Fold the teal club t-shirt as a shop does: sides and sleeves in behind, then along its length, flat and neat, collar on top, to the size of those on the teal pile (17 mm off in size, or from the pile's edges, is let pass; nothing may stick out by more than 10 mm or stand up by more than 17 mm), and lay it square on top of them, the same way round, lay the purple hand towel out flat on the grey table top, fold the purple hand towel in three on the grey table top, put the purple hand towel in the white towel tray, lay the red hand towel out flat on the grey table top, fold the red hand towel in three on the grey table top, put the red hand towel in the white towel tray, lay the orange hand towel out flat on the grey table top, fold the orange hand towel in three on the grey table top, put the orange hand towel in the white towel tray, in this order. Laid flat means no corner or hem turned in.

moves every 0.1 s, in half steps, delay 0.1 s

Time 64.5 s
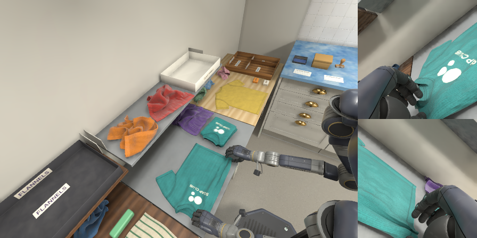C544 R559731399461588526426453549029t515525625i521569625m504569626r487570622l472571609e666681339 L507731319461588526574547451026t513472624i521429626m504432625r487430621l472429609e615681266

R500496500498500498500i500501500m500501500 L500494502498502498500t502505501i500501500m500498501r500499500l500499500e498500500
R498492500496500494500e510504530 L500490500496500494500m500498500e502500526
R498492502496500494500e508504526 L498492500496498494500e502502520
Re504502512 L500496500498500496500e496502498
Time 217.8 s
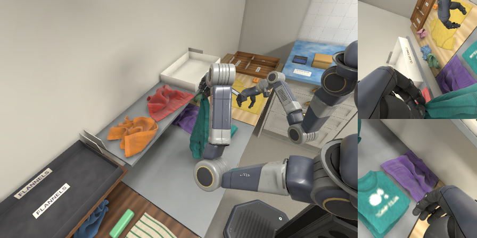C544 R588680459500600500408500540040t515519624i521574625m504574625r487575622l472577609e629660383 L520613405456587524451500413000t515456622i521443625m504446624r487449622l473447609e515623320

hold
hold
hold
hold
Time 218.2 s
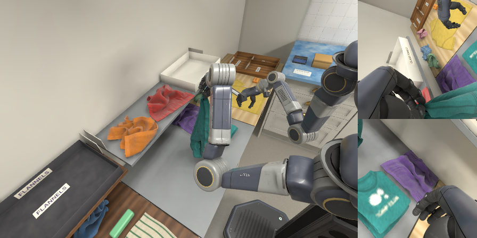C544 R588680459500600500408500540040t515519624i521574625m504574625r487575622l472577609e629660383 L520613405456587524451500413000t515456622i521443625m504446624r487449622l473447609e515623320

hold
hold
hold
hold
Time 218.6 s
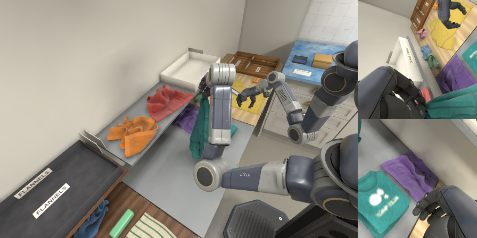C544 R588680459500600500408500540040t515519624i521574625m504574625r487575622l472577609e629660383 L520613405456587524451500413000t515456622i521443625m504446624r487449622l473447609e515623320

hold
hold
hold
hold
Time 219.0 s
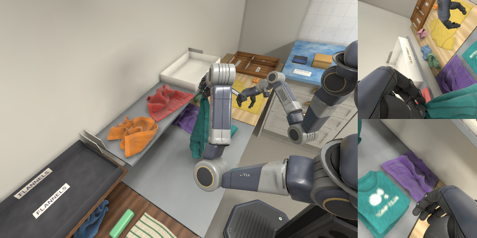C544 R588680459500600500408500540040t515519624i521574625m504574625r487575622l472577609e629660383 L520613405456587524451500413000t515456622i521443625m504446624r487449622l473447609e515623320

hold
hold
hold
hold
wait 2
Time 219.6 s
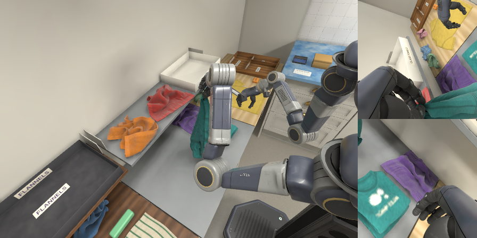C544 R588680459500600500408500540040t515519624i521574625m504574625r487575622l472577609e629660383 L520613405456587524451500413000t515456622i521443625m504446624r487449622l473447609e515623320

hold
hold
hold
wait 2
L498498490
